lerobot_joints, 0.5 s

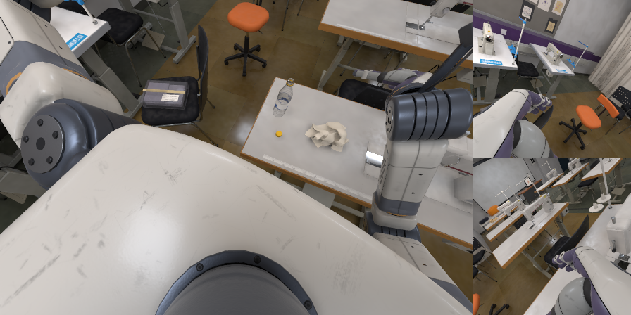R joints 36 16 -33 131 -2 -98 114, 564 -78 418, 65 60 -46, 63 -77 -12, 96, tips 15 -12 123, 21 106 124, 4 106 125, -13 107 122, -28 104 102. L joints 112 75 -88 130 42 -102 152, 527 400 557, 87 -3 -49, -2 -100 2, 96, tips 15 12 123, 21 -106 124, 4 -106 125, -13 -107 122, -28 -104 102. Torso joints 777. Base. Head 33 69. Camera 97 34 702, 30 20 -93, 55 -84 0
{"right_j1.pos": 36.1, "right_j2.pos": 16.1, "right_j3.pos": -32.9, "right_j4.pos": 130.6, "right_j5.pos": -1.9, "right_j6.pos": -98.0, "right_j7.pos": 113.7, "right_grip.pos": 100, "right_thumb_x.pos": 14.9, "right_thumb_y.pos": -12.0, "right_thumb_z.pos": 123.1, "right_index_x.pos": 21.1, "right_index_y.pos": 105.6, "right_index_z.pos": 124.2, "right_middle_x.pos": 3.9, "right_middle_y.pos": 106.3, "right_middle_z.pos": 125.3, "right_ring_x.pos": -12.6, "right_ring_y.pos": 106.7, "right_ring_z.pos": 121.6, "right_little_x.pos": -28.2, "right_little_y.pos": 104.4, "right_little_z.pos": 102.2, "left_j1.pos": 112.5, "left_j2.pos": 75.3, "left_j3.pos": -88.0, "left_j4.pos": 130.5, "left_j5.pos": 41.9, "left_j6.pos": -101.9, "left_j7.pos": 151.6, "left_grip.pos": 100, "left_thumb_x.pos": 15.0, "left_thumb_y.pos": 12.0, "left_thumb_z.pos": 123.1, "left_index_x.pos": 21.1, "left_index_y.pos": -105.7, "left_index_z.pos": 124.2, "left_middle_x.pos": 4.0, "left_middle_y.pos": -106.2, "left_middle_z.pos": 125.3, "left_ring_x.pos": -12.6, "left_ring_y.pos": -106.9, "left_ring_z.pos": 121.6, "left_little_x.pos": -28.2, "left_little_y.pos": -104.4, "left_little_z.pos": 102.2, "t1.pos": 777.2, "forward.pos": 0.0, "left.pos": 0.0, "turn_left.pos": 0.0, "pan.pos": 33.2, "tilt.pos": 68.8}

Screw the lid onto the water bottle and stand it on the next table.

{"right_j1.pos": 36.0, "right_j2.pos": 16.3, "right_j3.pos": -32.8, "right_j4.pos": 130.5, "right_j5.pos": -1.8, "right_j6.pos": -97.8, "right_j7.pos": 113.7, "right_grip.pos": 100, "right_thumb_x.pos": 14.9, "right_thumb_y.pos": -12.0, "right_thumb_z.pos": 123.1, "right_index_x.pos": 21.1, "right_index_y.pos": 105.6, "right_index_z.pos": 124.2, "right_middle_x.pos": 3.9, "right_middle_y.pos": 106.3, "right_middle_z.pos": 125.3, "right_ring_x.pos": -12.6, "right_ring_y.pos": 106.7, "right_ring_z.pos": 121.6, "right_little_x.pos": -28.2, "right_little_y.pos": 104.3, "right_little_z.pos": 102.2, "left_j1.pos": 112.5, "left_j2.pos": 75.0, "left_j3.pos": -88.0, "left_j4.pos": 130.5, "left_j5.pos": 41.9, "left_j6.pos": -102.1, "left_j7.pos": 151.7, "left_grip.pos": 100, "left_thumb_x.pos": 15.0, "left_thumb_y.pos": 12.0, "left_thumb_z.pos": 123.1, "left_index_x.pos": 21.1, "left_index_y.pos": -105.7, "left_index_z.pos": 124.2, "left_middle_x.pos": 4.0, "left_middle_y.pos": -106.2, "left_middle_z.pos": 125.3, "left_ring_x.pos": -12.6, "left_ring_y.pos": -106.9, "left_ring_z.pos": 121.6, "left_little_x.pos": -28.2, "left_little_y.pos": -104.4, "left_little_z.pos": 102.2, "t1.pos": 777.2, "forward.pos": -7.5, "left.pos": 44.9, "turn_left.pos": -4.7, "pan.pos": 33.2, "tilt.pos": 68.8}
